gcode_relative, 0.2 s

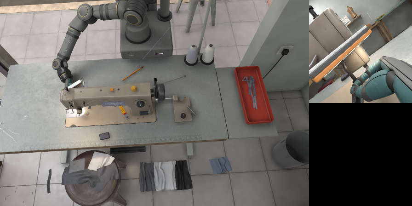R 393 -312 825, 43 90 -12, 90 -44 -7, 0, tips 13 33 104, 14 46 105, 6 37 57. Base. Camera 994 68 1942, -43 0 -91, 5 100 -2

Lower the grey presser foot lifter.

G91 G1 X1.3 Y0.4 Z-0.8 A0.0 B-0.1 C0.1 S0.0
M100 (thumb) -1.0 -0.6 0.2
M100 (index) -1.0 1.2 1.1
